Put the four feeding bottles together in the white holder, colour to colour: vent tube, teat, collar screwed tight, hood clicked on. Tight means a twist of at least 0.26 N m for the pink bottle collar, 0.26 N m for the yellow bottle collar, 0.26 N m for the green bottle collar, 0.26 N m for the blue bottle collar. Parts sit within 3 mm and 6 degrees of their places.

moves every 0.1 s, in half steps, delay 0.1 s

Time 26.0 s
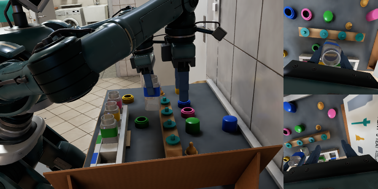C523 R522563391499600501499501400067e468527344 L498581440514599499489500401051e487531513

R526504474 L429508416499492502500
L431514417499492502500
L433522418498490499500
L435532422498492499500
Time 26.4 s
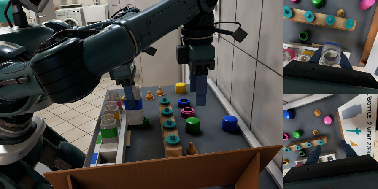C523 R527563387499600500499500400067e468528344 L483583422514599500496501400051e485531494

L450542443500494500500e484510435
R500500500 L471546465499494502500
L487530484
L496512495
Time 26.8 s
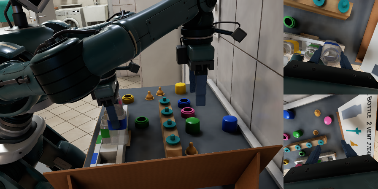C523 R527563387500600500499500400067e468528344 L474592411514599500501500400051e483534484

hold
hold
B499499500
B495495500
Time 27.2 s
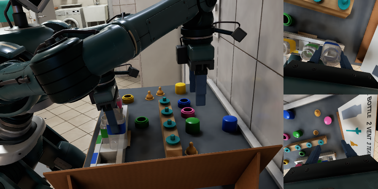C523 R527563387500600500499500400067e468528344 L474592411514599500501500400051e483534484

B488487500
B482479500
B480477500
B483480500
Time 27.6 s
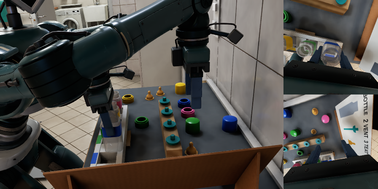C523 R522563382500600500499500400067e464528340 L470592406514599500501500400051e479534479

B490488500
hold
L502500501
hold
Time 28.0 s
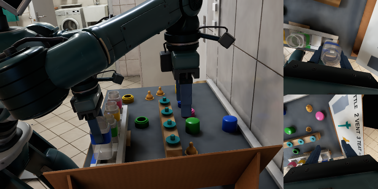C523 R517563376500600500499500400067e459528334 L465592400514599500501500400051e474534473

hold
hold
hold
L501518516
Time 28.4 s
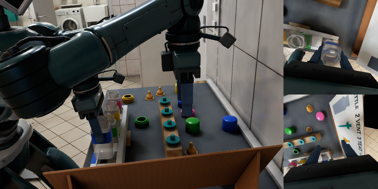C523 R518563376500600500499500400067e459528334 L465592400514599500501500400051e474534473

L502536528
L503554524
L501562508
L500548500
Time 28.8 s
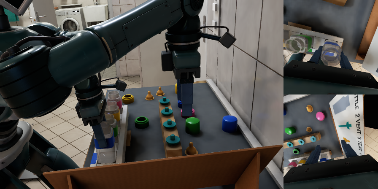C523 R518563376500600500499500400067e459528334 L465601405514599500501500400051e476537477

L500526500
L500510500
hold
hold
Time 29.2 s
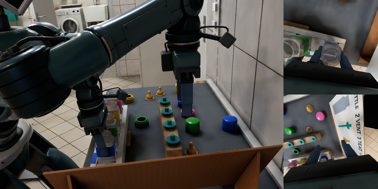C523 R518563376500600500499500400067e459528334 L465606404514599500501500400051e476541477

L500500500500500500516
hold
hold
hold
